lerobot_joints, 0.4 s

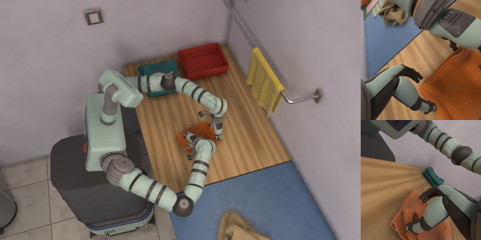R joints 79 61 -55 108 139 -70 -33, 472 -65 849, -6 22 -97, -24 94 23, 61, tips 12 2 104, 18 76 105, 3 76 105. L joints 112 20 -71 51 128 -103 12, 603 -43 883, -11 44 -89, -22 86 45, 61, tips 12 -3 105, 18 -76 106, 4 -77 106. Torso joints 119. Base. Camera 249 -884 2265, 12 56 -82, 98 -22 0
{"right_j1.pos": 78.6, "right_j2.pos": 61.3, "right_j3.pos": -55.0, "right_j4.pos": 107.7, "right_j5.pos": 139.1, "right_j6.pos": -69.6, "right_j7.pos": -32.7, "right_grip.pos": 76, "right_thumb_x.pos": 12.3, "right_thumb_y.pos": 2.0, "right_thumb_z.pos": 104.4, "right_index_x.pos": 17.7, "right_index_y.pos": 76.0, "right_index_z.pos": 105.2, "right_middle_x.pos": 3.4, "right_middle_y.pos": 76.1, "right_middle_z.pos": 105.2, "left_j1.pos": 112.4, "left_j2.pos": 20.2, "left_j3.pos": -71.2, "left_j4.pos": 51.4, "left_j5.pos": 127.7, "left_j6.pos": -103.0, "left_j7.pos": 11.7, "left_grip.pos": 76, "left_thumb_x.pos": 12.3, "left_thumb_y.pos": -2.7, "left_thumb_z.pos": 104.6, "left_index_x.pos": 17.9, "left_index_y.pos": -76.4, "left_index_z.pos": 105.8, "left_middle_x.pos": 3.5, "left_middle_y.pos": -76.7, "left_middle_z.pos": 105.5, "t1.pos": 119.0, "forward.pos": 0.0, "left.pos": 0.0, "turn_left.pos": 0.0}

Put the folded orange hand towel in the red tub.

{"right_j1.pos": 80.3, "right_j2.pos": 62.1, "right_j3.pos": -57.2, "right_j4.pos": 107.6, "right_j5.pos": 137.0, "right_j6.pos": -72.1, "right_j7.pos": -30.5, "right_grip.pos": 77, "right_thumb_x.pos": 12.3, "right_thumb_y.pos": 1.9, "right_thumb_z.pos": 104.4, "right_index_x.pos": 17.7, "right_index_y.pos": 76.5, "right_index_z.pos": 105.2, "right_middle_x.pos": 3.5, "right_middle_y.pos": 76.9, "right_middle_z.pos": 105.1, "left_j1.pos": 113.0, "left_j2.pos": 22.7, "left_j3.pos": -72.0, "left_j4.pos": 54.4, "left_j5.pos": 128.3, "left_j6.pos": -99.2, "left_j7.pos": 12.0, "left_grip.pos": 73, "left_thumb_x.pos": 12.3, "left_thumb_y.pos": -3.6, "left_thumb_z.pos": 104.6, "left_index_x.pos": 17.8, "left_index_y.pos": -76.0, "left_index_z.pos": 105.8, "left_middle_x.pos": 3.5, "left_middle_y.pos": -75.7, "left_middle_z.pos": 105.5, "t1.pos": 119.3, "forward.pos": 0.0, "left.pos": -0.2, "turn_left.pos": 0.0}
